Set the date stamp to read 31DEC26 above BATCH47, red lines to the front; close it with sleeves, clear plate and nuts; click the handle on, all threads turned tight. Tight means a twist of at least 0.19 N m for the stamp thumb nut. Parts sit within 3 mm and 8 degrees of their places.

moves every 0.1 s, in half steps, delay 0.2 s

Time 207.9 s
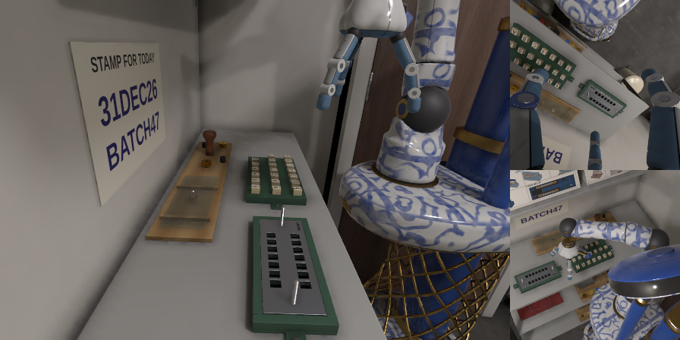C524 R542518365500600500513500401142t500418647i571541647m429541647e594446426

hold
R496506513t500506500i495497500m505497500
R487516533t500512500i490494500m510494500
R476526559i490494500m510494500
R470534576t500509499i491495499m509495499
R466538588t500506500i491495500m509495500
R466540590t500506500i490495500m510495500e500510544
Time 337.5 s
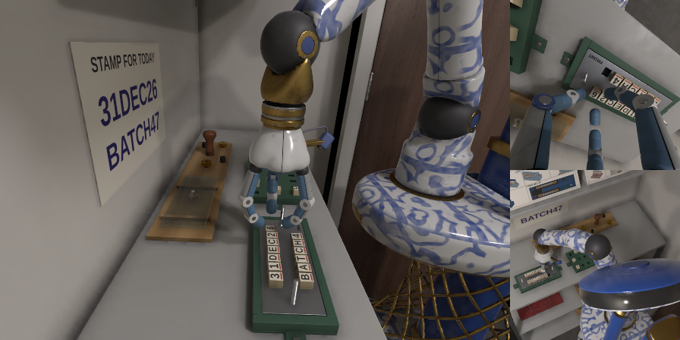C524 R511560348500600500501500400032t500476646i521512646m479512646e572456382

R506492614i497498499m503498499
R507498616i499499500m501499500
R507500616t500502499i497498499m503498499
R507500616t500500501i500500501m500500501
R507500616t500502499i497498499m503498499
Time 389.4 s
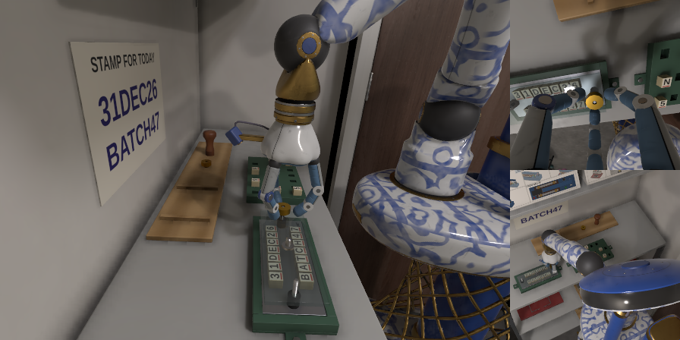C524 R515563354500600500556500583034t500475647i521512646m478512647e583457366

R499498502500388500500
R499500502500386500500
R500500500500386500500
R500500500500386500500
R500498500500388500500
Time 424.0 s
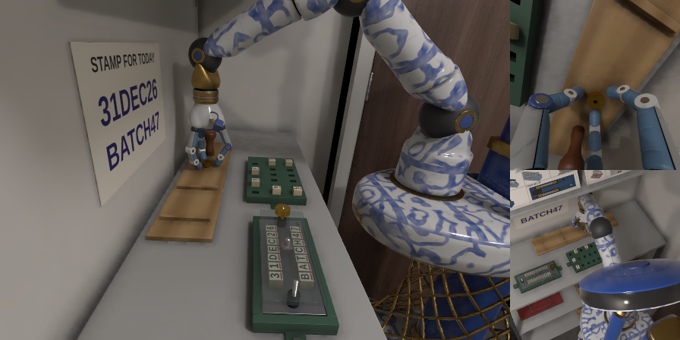C524 R472570419500600499400500508040t500472647i525514647m475514647e544474400

Rt500501500i497499500m502499500
Rt500504500i496498500m504498500
hold
Rt500504500i500500499
Rt500502499i496497498m504498498
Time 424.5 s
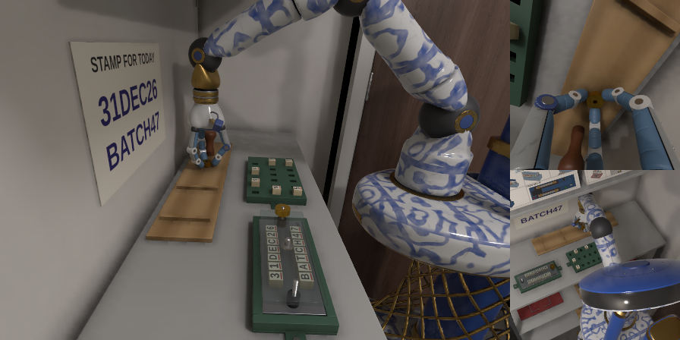C524 R472570419500600499400500508025t500479646i517510647m482510647e544474400

Rt500504497i492495496m507496496
R500496500500498500500
R501474496500490500500t500505498i491496497m507495497
R506450487500480500500i492497497m507496497
R514438465502470501500
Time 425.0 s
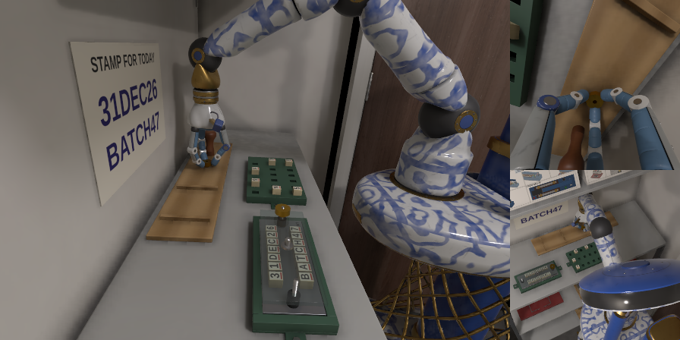C524 R472570419500600499400500507022t500481646i516509646m484509646e544473400

R524440443500466500500
R530456424500464500500
R534472417500462500500
R536488411501462498500
R537494409501462498500
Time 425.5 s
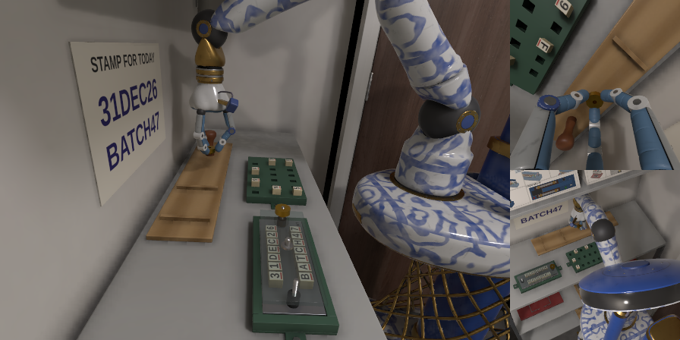C524 R477557408499600500402499482022t500481646i516509646m483509646e552465397

R535498408500462500500
R536498411500462500500
R536500411498464499500
R537500409499464497500
R537500409501464498500
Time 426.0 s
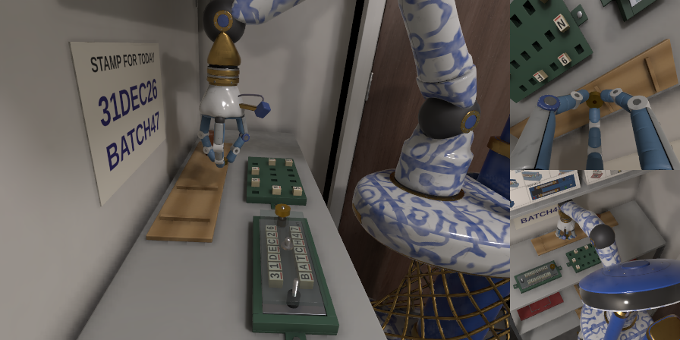C524 R486555385499600500414499449022t500481646i516509646m483509646e561460390

R537500409500462500500
R537498409498462499500
R536498411498462499500
R536500411500462500500
R536500411500462500500
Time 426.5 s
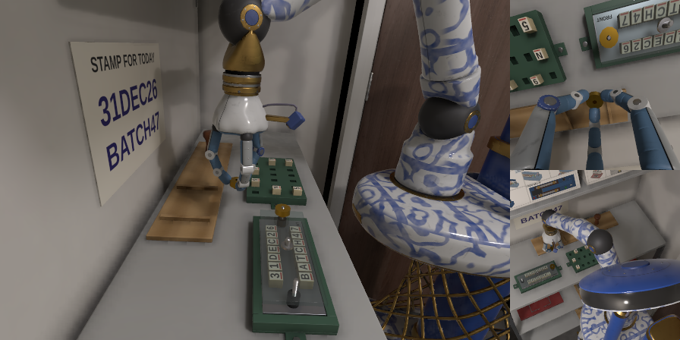C524 R496555361500600500436500423022t500481646i516509646m483509646e566458385

R537500409500464500500e509506467
R537500409498464499500
R537500409498462499500
R536500411500462500500
R536502413500464500500
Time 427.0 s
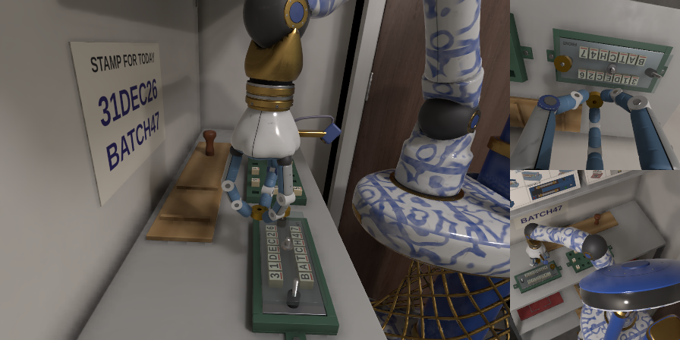C524 R507555334500600500469500405022t500481646i516509646m483509646e568460376

R534504417500466500500
R525506437498472499500
R515508461498480499500
R508506482m508497497
R503502491
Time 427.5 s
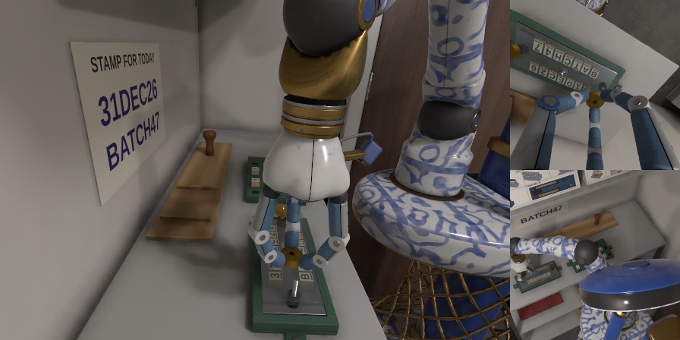C524 R514556315500600500497500400022t500481646i516509646m483509646e568463369

R501500496
hold
hold
hold
hold
hold
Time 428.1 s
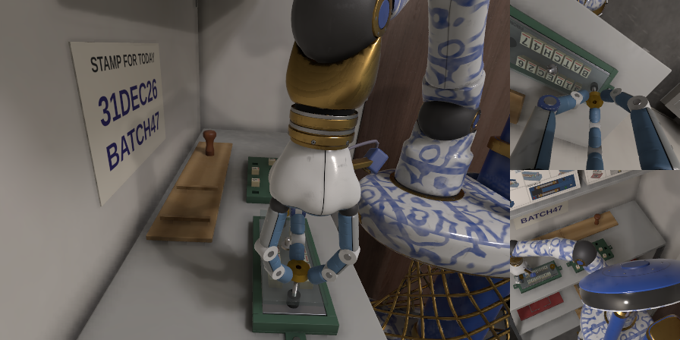C524 R516557313500600500500500400021t500481646i516509646m483509646e567464368

R499500502
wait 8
R499502502
R499504502
R499506502
R502506501
R502508501
R500510500
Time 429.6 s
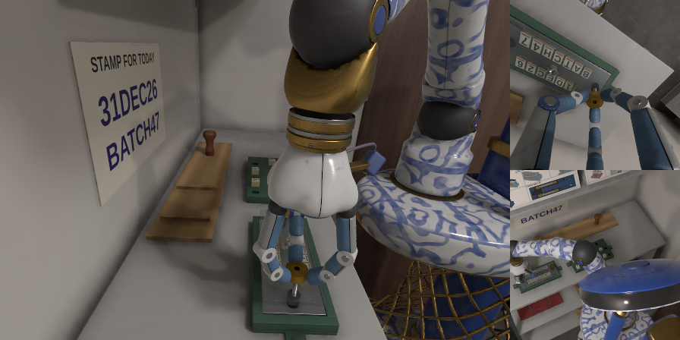C524 R515558313500600500500500400021t500481646i516509646m483509646e567464368

hold
hold
hold
R500504500t500508497i490495496m512495495
R500508500t500509496i489495495m512494494
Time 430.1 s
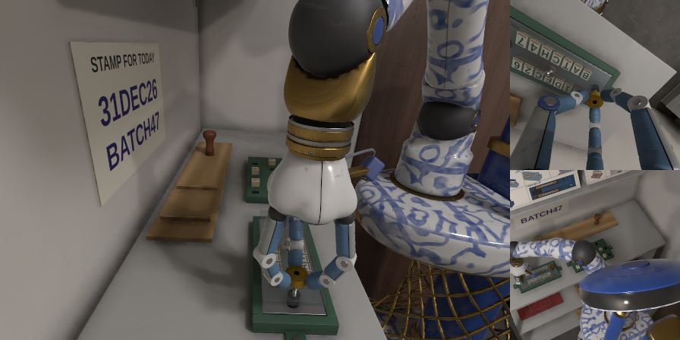C524 R515560313500600500500500400021t500481646i516509646m483509646e567464367

R500510500i489494495m512494494
R500510500500506500500
R500506500500542500500i488494495
R500502500500582500500
R500502500500604500500i488496495
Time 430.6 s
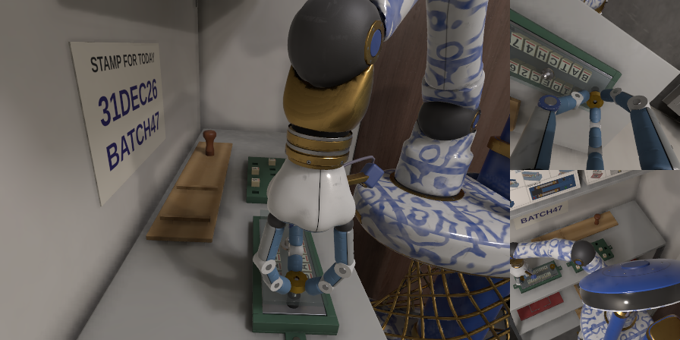C524 R515562313500600500496500400021t500482646i516509647m484510646e566465367

R500500500500608500500
R498500499500608500500
R498502499500606500500
R499502502500606500500e520502477
R499500502498608499500
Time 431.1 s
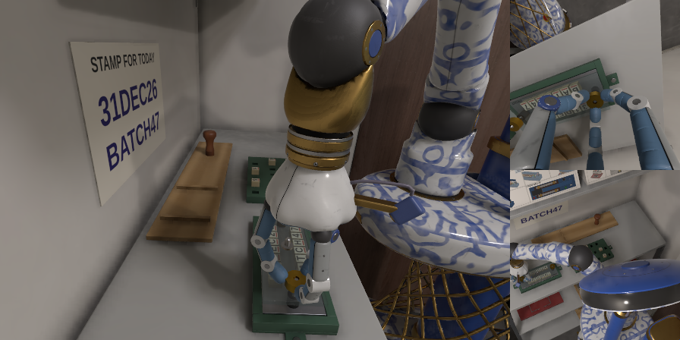C524 R515562313500600500417500444021t500482646i516509647m484510646e570465363

R500500500500608500500
R500500500500606500500
R500502500500606500500
R499502502500608500500i487496495m510492495
R499500502500608500500
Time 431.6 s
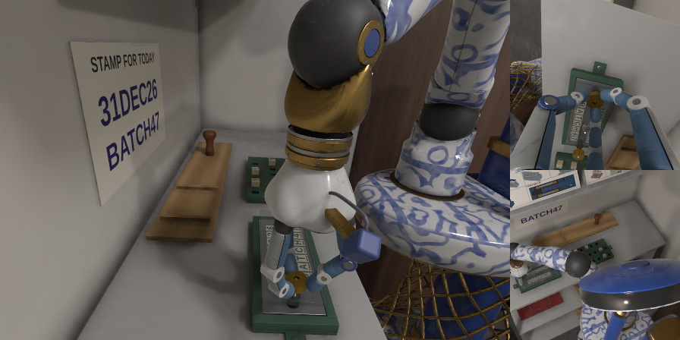C524 R515562313500600500407500537021t500482646i516509647m484510646e574466358

R499500502500606500500
R500502500500606500500
R500502500500608500500
R500500500500608500500e521512475
R500500500498606499500
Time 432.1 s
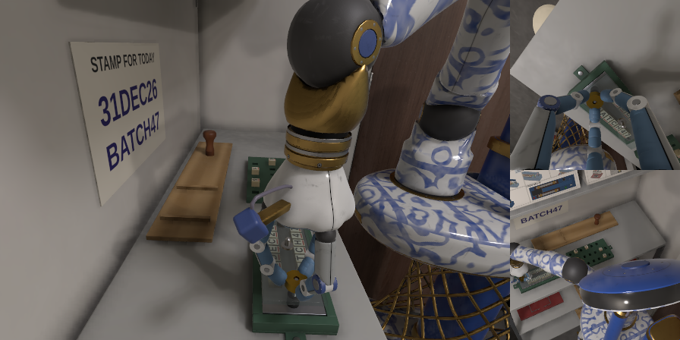C524 R515562313500600500478500598021t500482646i515509647m484509646e578468353

R500502500497606501500
R500502500500600500500t500506498i491497496m509495496
R500500500500564500500t500502499i497499499m503498499
R501502498500524500500t500499500i501500500m499500500
Ri501501500m499500500
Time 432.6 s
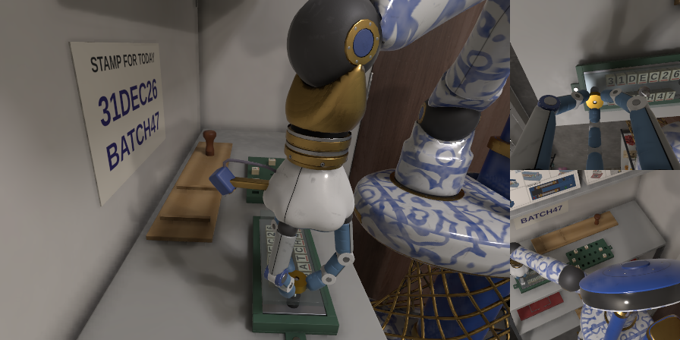C524 R515562313500600500565500576021t500482646i516509647m483509646e583470348

Rt500498500i501501500m498501500
R500500500t500497500i501501500m498501500
Rm498501500
Rt500499500i501501500
R500500500500492500500t500499500m498501500
R500500500500454500500t500497500i504503499m497502500
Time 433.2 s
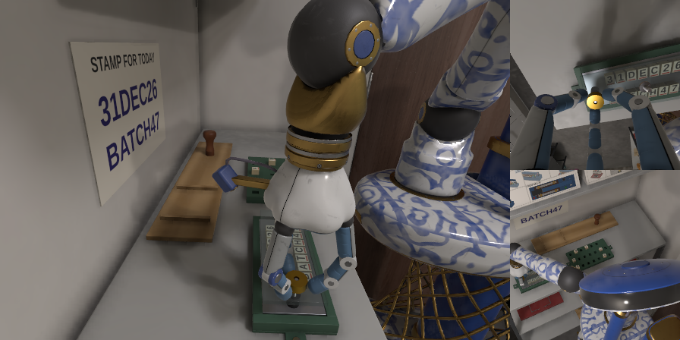C524 R515562313500600500568500573028t500478646i518511647m481511647e583471347

R499500502500414500500
R499498502502392501500
R500498500502386501500t500498500i502501500
R500500500500386500500
R500500500500388500500
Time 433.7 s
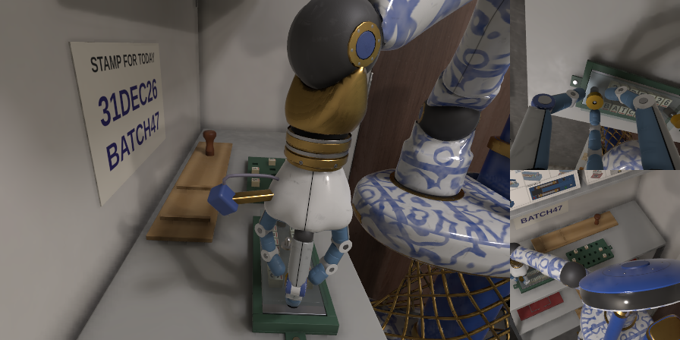C524 R515562313500600500512500599035t500475646i522513646m478513647e581469350

R500498500500388500500e486494516
R500500500500386500500
R500500500500386500500
R499500502500386500500
R500500500502386501500
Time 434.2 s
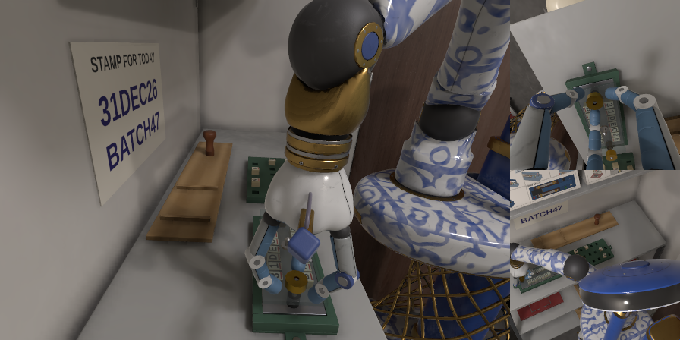C524 R515563313500600500421500561036t500474646i523513646m478513647e576467355

R500500500502388501500
R500498500500388500500
R499498502500388500500
R499500502500386500500
R500500500502386501500
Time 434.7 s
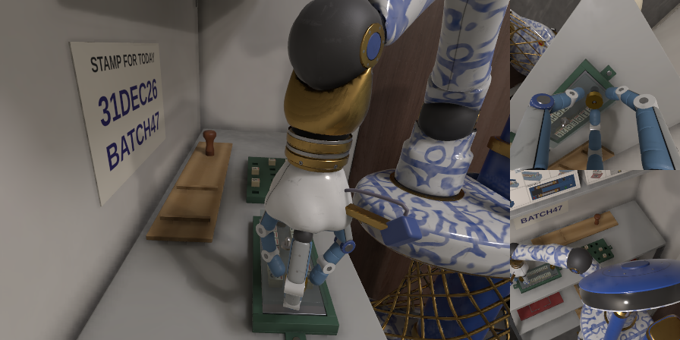C524 R515562313500600500407499463036t500474646i523513646m478513647e572465361

R500500500502386501500
R500500500501388498500
R500500500501388498500e485502512
R500500500500386500500
R503500499499386502500
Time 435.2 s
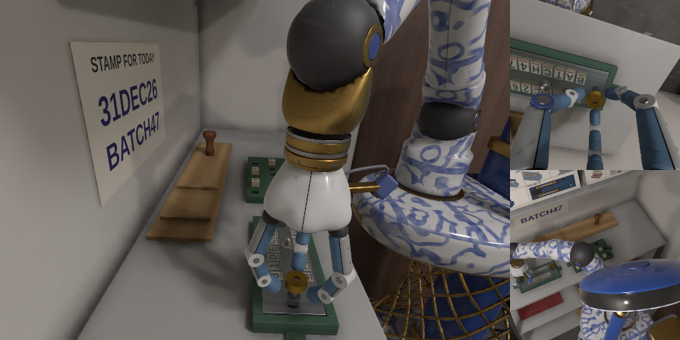C524 R515562313500600500494500400036t500474646i523513646m478513647e566465366

R500500500502388501500
R499500502502388501500
R500500500500386500500
R499500502500386500500
R500500500500386500500
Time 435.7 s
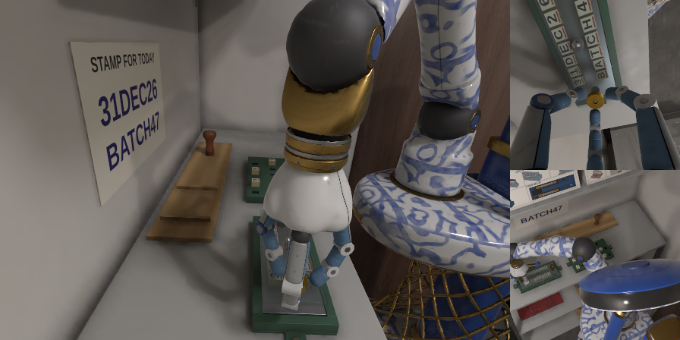C524 R515563313500600500583500444036t500474646i523513646m478513647e561466371

R500500500500386500500
R500498500500388500500t500502500i498499500m503498500
R500500500499388502500t500508500i493496500m508496500
R502500501499394502500t500511500i490494500m510494500
R502500501500432500500t500502500i499499500m502499499
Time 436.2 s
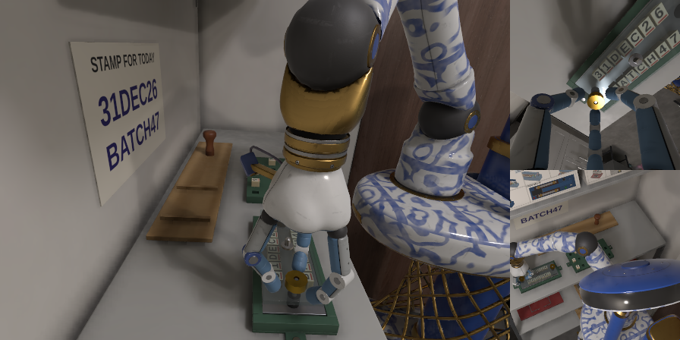C524 R515562313500600500595500532034t500475646i522513646m479512647e557468375

R499500502500474500500t500502499i495497498m506497497
Rt500505497i492494495m510495494
Rt500505497
R500498500500508500500t500503499i494496497m507496497
R500498500500546500500t500502499
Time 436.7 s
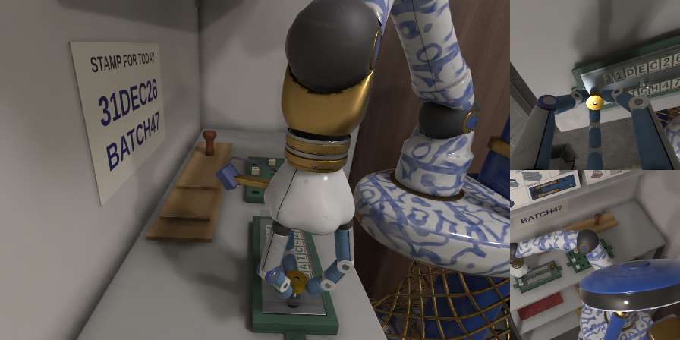C524 R515563313500600499574500567022t500481646i517510646m483509646e554469378

R498498499500588500500t500503498i493496496m508496496e522490480
R498498499500610500500t500504498m508494496
R498498499500614500500t500505498i491496496m509493495
R500498500500614500500m509492495
R500498500500614500500
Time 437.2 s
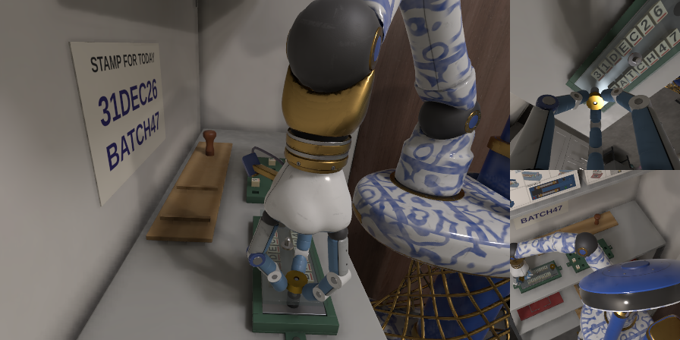C524 R515563313500600500599500511022t500481645i517509646m484510646e557467375

R498498499498614499500i490497496
R498498499498614499500
R500498500500614500500m508492495
R500498500500614500500
R500498500500612500500
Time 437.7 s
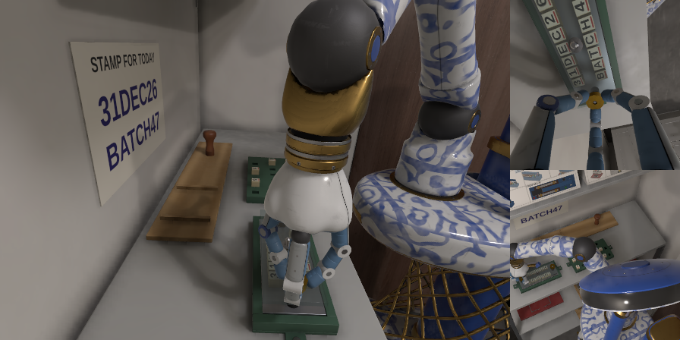C524 R515563313500600500560500420021t500481645i516510646m485510646e562466370

R497498501498612499500
R497498501498614499500
R499498502500614500500
R500498500500614500500e523500476
R500498500500614500500
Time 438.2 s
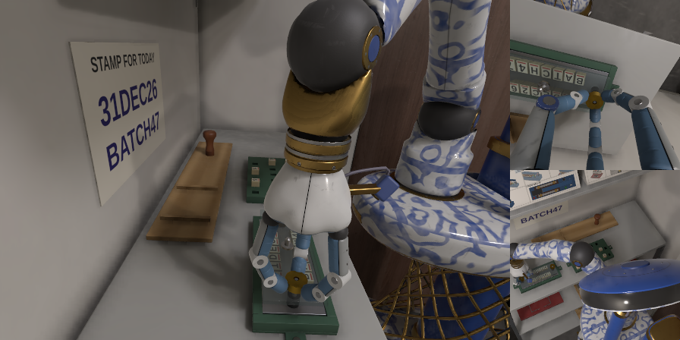C524 R515563313500600500453500412021t500481646i516510646m485509646e568465365

R500498500498614499500
R500498500498612499500
R502498501500612500500t500507497i493496496
R502498501500614500500
R500498500500614500500
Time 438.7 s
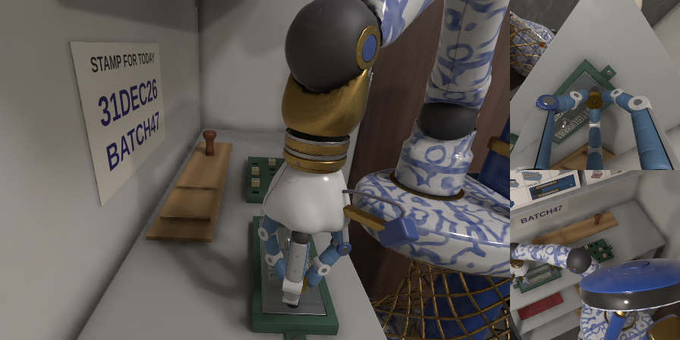C524 R515563313500600500401500485021t500481646i515510646m484509646e572466360

R500498500500614500500
R500498500500614500500
R502498501499614502500i494495497m508492495
R500498500499614502500e525508477
R500498500500612500500
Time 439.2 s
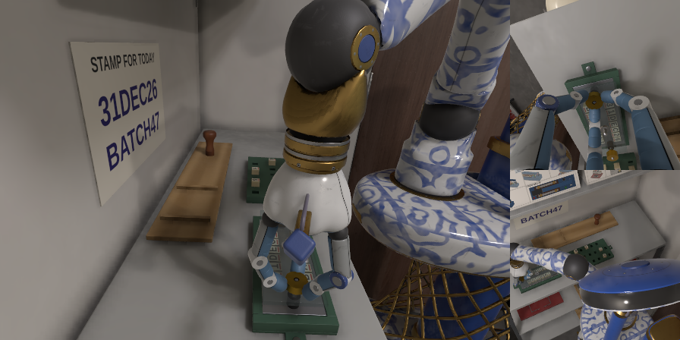C524 R515563313500600500436500577021t500481646i515510645m484509646e576467355

R500498500500612500500
R500498500498614499500
R500498500500614500500
R498498499500606500500t500505498i496496498m506494497
R498498499500568500500t500502499i499499499m502498499
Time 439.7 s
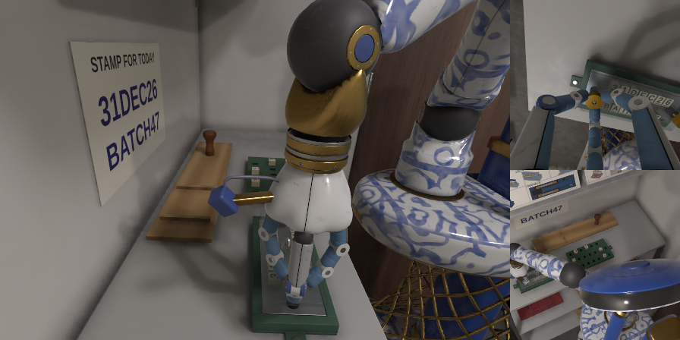C524 R515563313500600499534500594021t500481646i515510645m484509646e581469350

Rt500499500i501500500m499500500
R498498499500504500500t500498500i501500500m499500500
Ri501500500
Rm500499499
R500500500500492500500t500498500i502501499m498500499
R499500502500454500500t500498500i503501499m497501499
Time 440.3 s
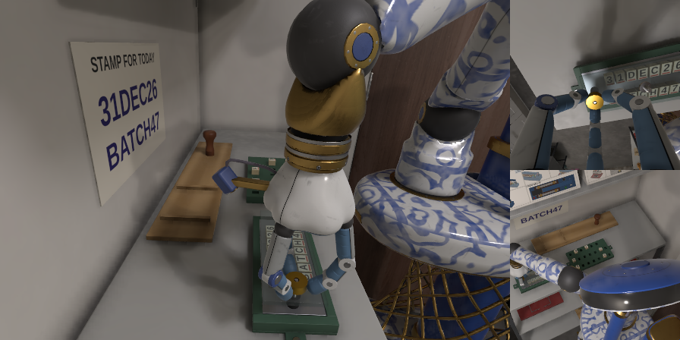C524 R515563313500600500568500573025t500479646i517511646m482511647e583471347

R499500502502412501500t500498500i503502499m497501499
R499500502502390501500t500498500i502501500m497502500
R500498500500386500500i502501501e487490519
R500498500500388500500t500498501i502500502m498501501
R502500501500388500500m499501501
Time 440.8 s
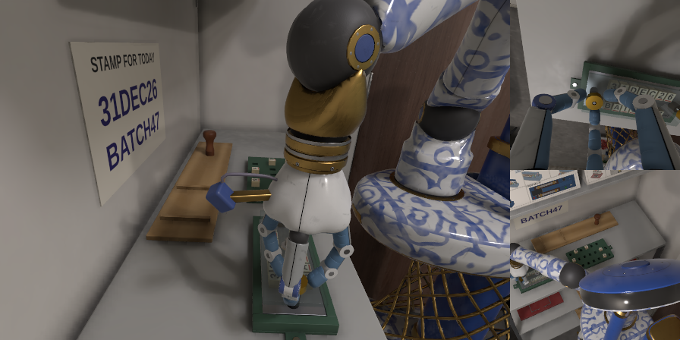C524 R515563313500600500522500598031t500477646i520512645m479511645e581469350

R500500500500386500500i501500501
R500500500500386500500t500499500i501500500
R500500500500388500500
R499498502500388500500
R499498502500386500500
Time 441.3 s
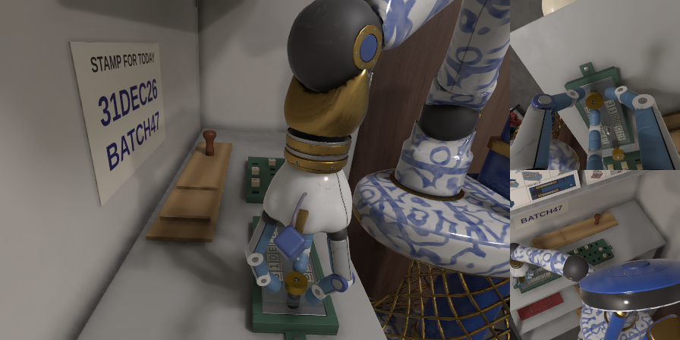C524 R515563313500600500427500569035t500475647i522513647m478513647e576467355

R500500500502386501500
R500500500502386501500
R500500500500388500500
R500500500500388500500
R500500500500386500500
